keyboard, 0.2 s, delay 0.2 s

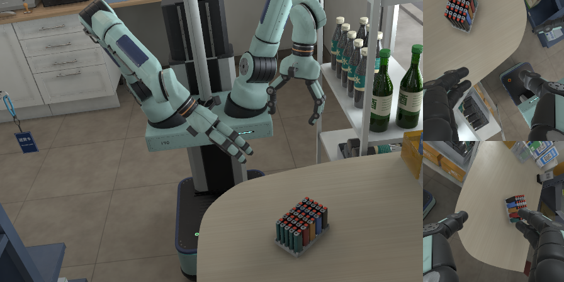R -28 740 1004, 62 76 -19, 34 -48 -81, 104, tips 0 -66 177, 15 61 178, -15 61 178. L 155 691 1104, -19 97 -18, -90 -10 43, 104, tips 0 66 177, 15 -61 178, -15 -61 178. Camera 1772, -8 57 82, 99 13 0

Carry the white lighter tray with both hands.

R> d12 f15 s8 i1 e9 l6 x2 thumb 0 -3 0 index 0 3 0 middle 0 3 0 L> a2 f7 s43 k2 e5 x3 thumb 0 3 -1 index 0 -4 0 middle 0 -4 0
